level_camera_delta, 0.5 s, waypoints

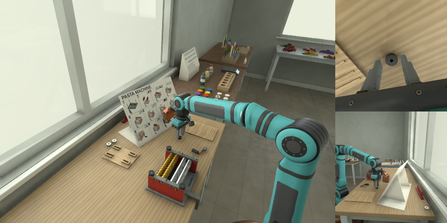R 114 710 896, 0 100 0, -69 0 -72, 37. Base. Camera 740, 3 53 85, 100 -6 0

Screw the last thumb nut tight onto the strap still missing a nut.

R499513499501500500463
